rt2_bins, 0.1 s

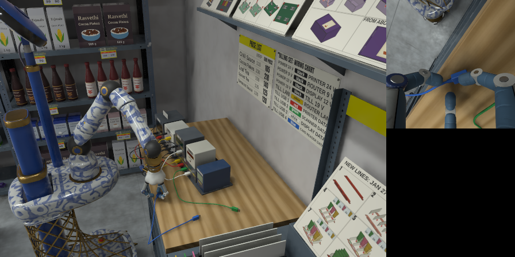R 329 -327 865, 1 0 -100, 99 -11 1, 29, tips 0 -22 133, 20 11 133, -20 11 133. Base. Camera 6 -1402 1790, 38 80 -46, 90 -44 -2

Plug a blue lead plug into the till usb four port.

0 128 127 127 130 127 126 203 128 128 128 128 128 128 128 128 128 128 128 128
